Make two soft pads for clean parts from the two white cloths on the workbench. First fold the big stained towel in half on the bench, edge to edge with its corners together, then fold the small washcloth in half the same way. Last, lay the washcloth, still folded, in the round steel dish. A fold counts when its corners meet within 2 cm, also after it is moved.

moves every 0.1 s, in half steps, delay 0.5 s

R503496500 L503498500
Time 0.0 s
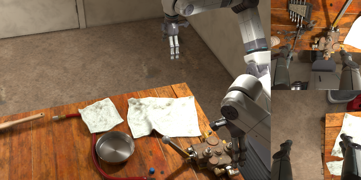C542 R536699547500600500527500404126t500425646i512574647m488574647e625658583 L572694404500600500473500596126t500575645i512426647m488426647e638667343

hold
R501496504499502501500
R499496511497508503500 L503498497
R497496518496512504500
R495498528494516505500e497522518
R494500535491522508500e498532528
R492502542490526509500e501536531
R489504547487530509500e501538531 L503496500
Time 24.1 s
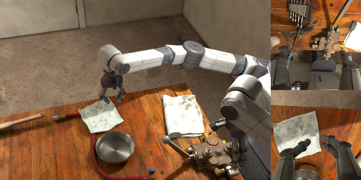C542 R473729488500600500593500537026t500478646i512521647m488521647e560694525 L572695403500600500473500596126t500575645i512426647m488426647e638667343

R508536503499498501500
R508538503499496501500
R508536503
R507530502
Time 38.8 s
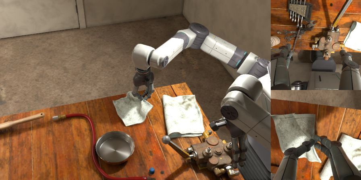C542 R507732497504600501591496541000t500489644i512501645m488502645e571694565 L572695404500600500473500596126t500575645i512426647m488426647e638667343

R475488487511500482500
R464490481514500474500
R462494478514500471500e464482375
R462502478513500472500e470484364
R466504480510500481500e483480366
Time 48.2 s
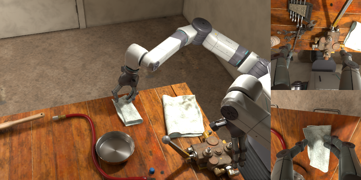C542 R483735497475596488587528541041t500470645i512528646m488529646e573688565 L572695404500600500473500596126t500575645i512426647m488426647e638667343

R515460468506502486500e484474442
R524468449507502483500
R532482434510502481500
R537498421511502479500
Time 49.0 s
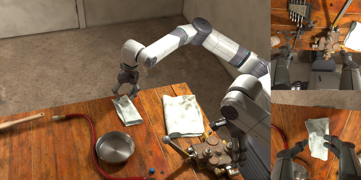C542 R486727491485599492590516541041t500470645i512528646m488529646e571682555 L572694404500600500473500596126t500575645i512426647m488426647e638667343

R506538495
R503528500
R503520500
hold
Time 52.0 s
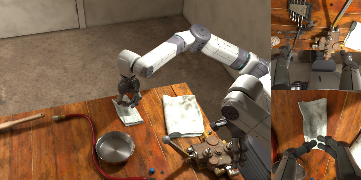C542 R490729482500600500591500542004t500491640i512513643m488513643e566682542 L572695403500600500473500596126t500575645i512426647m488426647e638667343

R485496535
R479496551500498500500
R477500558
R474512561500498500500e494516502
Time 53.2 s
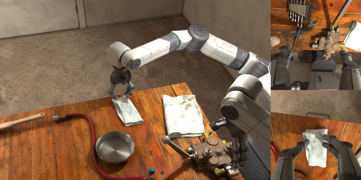C542 R481734500500600500590500544033t500474646i512524647m488524646e566686547 L572695404500600500473500596126t500575645i512426647m488426647e638667343

R501476499
R503462495500502500500
R505454485e495484464
R508462464500504500500
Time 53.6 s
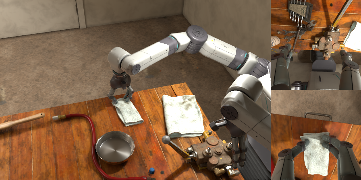C542 R481740500500600500590500544033t500474646i512524647m488524646e566688549 L572694404500600500473500596126t500575645i512426647m488426647e638667343

R509478447
R508490440500504500500
R506496447
R505496461
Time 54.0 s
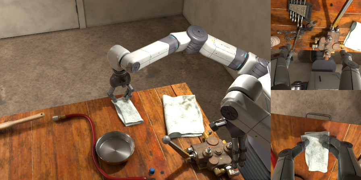C542 R481736500500600500590500543033t500474646i512524647m488524646e566687548 L572695404500600500473500596126t500575645i512426647m488426647e638667343

R506496473
R506496486
R504496496500502500500
hold
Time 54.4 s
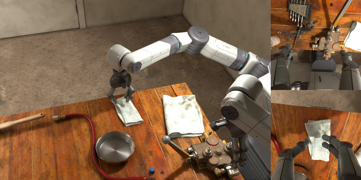C542 R482731491500600500591500541033t500474646i512524647m488524646e565685540 L572695403500600500473500596126t500575645i512426647m488426647e638667343

hold
R504498510498498504500t500498500i500503500m500503500e500498506
R505498517497498508500t500496500i500504500m500504500e504496526
R507498526495498512500t500497500e510498545 Le496498504
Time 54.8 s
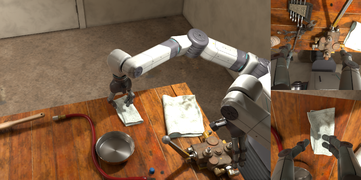C542 R483731484500600500591500541033t500474646i512524647m488524646e564685536 L572694403500600500473500596126t500575645i512426647m488426647e638666343

R508498530493496517500
R508504536492496518500
R506506534491496516500
R507514526494498511500
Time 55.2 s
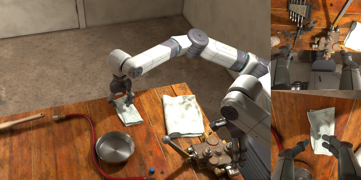C542 R482731484500600500592501540034t500474646i512525647m488525646e565685537 L572695403500600500473500596126t500575645i512426647m488426647e638667343

R506520513497498508500
R505522506
R503518503
hold
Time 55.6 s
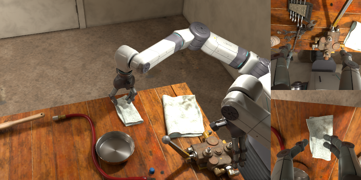C542 R483731490489599495590512542040t500471646i512528647m488528646e568684550 L572695403500600500473500596126t500575645i512426647m488426647e639666343

R503500500
R506496500
R507498502
R508498503
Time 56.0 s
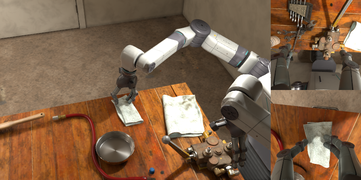C542 R484735494482598492588520543040t500471646i512528647m488528646e571687559 L572695403500600500473500596126t500575645i512426647m488426647e639666343

R508496503
R510496502
R510496502
hold
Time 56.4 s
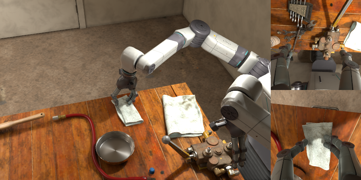C542 R484737494482598492588519543040t500471646i512528647m488528646e571687559 L572695404500600500473500596126t500575645i512426647m488426647e639666343

R503494500
R503486500e495492486
R501478499
R499474490502502496500
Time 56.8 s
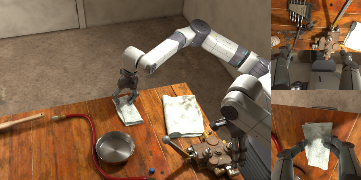C542 R485737495482598492588519543040t500471646i512528647m488528646e571687561 L572695404500600500473500596126t500575645i512426647m488426647e639666343

R495476483503502492500
R494484476506502486500
R493492471508504485500
R493496471508504485500
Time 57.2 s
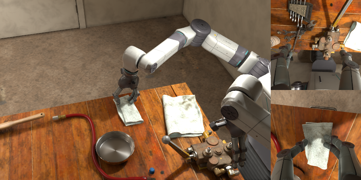C542 R486736495483598492588519543040t500471646i512528647m488528646e572687561 L572695404500600500473500596126t500575645i512426647m488426647e639666343

R494496476506502486500
R497496481505502490500
R499496487505502493500
hold
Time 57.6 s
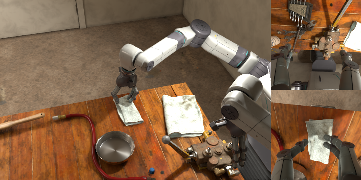C542 R484732492488599494590513542040t500471646i512528647m488528646e569685554 L572694404500600500473500596126t500575645i512426647m488426647e639666343

R503498497
hold
hold
hold
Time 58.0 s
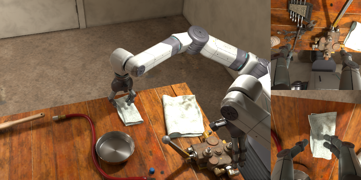C542 R483732487498600499591502541040t500471646i512528647m488528646e565685541 L572695403500600500473500596126t500575645i512426647m488426647e639666343

hold
R503510500
R504524499
R504530499499502499500e493514493
R504524502e495508491
R504518499
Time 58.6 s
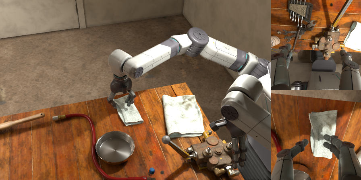C542 R483732486499600500592500540040t500471646i512528647m488528646e565685538 L572695403500600500473500596126t500575645i512426647m488426647e639666343

R504512499
R503506500
hold
R503500500
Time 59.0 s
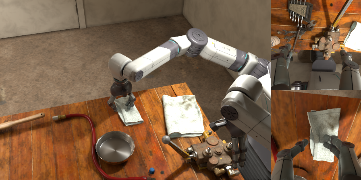C542 R483737486500600500592500540040t500471646i512528647m488528646e564686539 L572695403500600500473500596126t500575645i512426647m488426647e639666343

hold
Rt500503500i500497500m500498501
Rt500505500i500495500m500496501
Rt500505500i500495500m500495500
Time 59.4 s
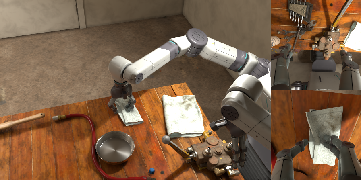C542 R483740486500600500592500539040t500471646i512528647m488528646e564687540 L572695403500600500473500596126t500575645i512426647m488426647e639666343

R503500500t500505500i500495500m500494500
R503502500t500505500i500495500m500494500
Rt500505500i500495500m500495500
Rt500505500i500495500m500494500
R501504501t500506500i500495500m500494500
Rt500506500i500495500m500494500
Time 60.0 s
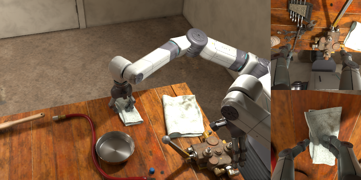C542 R483740486500600500592500539032t500475646i512525647m488525647e564687540 L572695403500600500473500596126t500575645i512426647m488426647e639666343

Rt500506500i500495500m500494500
Rt500506500i500495500m500494500
Rt500506500i500495500m500494500
Rt500506500i500495500m500494500
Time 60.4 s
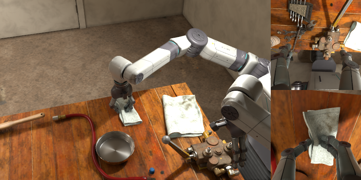C542 R483740486500600500592500539022t500481646i512520647m488520647e564687540 L572695403500600500473500596126t500575645i512426647m488426647e639666343

Rt500506500i500495500m500494500
Rt500507499i500495500m500494499
Rt500507499i500494500m500493499
Rt500503498i500494499m500498499
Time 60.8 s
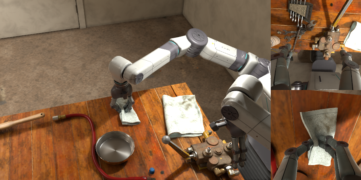C542 R483740486500600500592500539010t500488646i512515647m488514647e564687540 L572695403500600500473500596126t500575645i512426647m488426647e639666343

Rt500507497i500495498m500495498
Rt500518491i500487494m500487494
Rt500526485i500481490m500480490
R503502500t500528482i500479489m500478489
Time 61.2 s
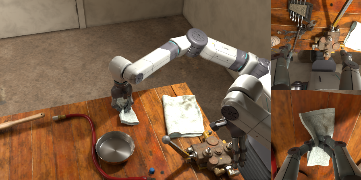C542 R483740486500600500592500539001t500492647i512512647m488510647e564687540 L572695403500600500473500596126t500575645i512426647m488426647e639666343

Rt500527483i500479490
hold
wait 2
R503488500
R501476499
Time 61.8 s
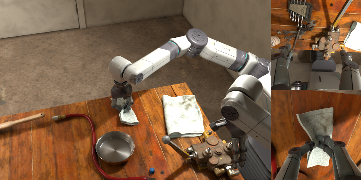C542 R483740486500600500592500539000t500495645i512509646m488509646e564687540 L572695403500600500473500596126t500575645i512426647m488426647e639666343

R503468497498500507500
R506464498496500514500t500526484
R506462500493500517500
R506464500492500518500
R503472500492500515500
R503478500495500512500e505494512
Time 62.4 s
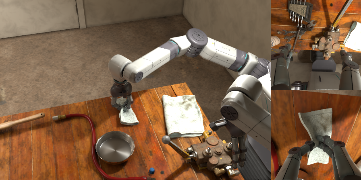C542 R483737485500600500592500539000t500495645i512509646m488509646e564687539 L572695403500600500473500596126t500575645i512426647m488426647e639666343

R503486500e503496500
Re496498490
hold
hold
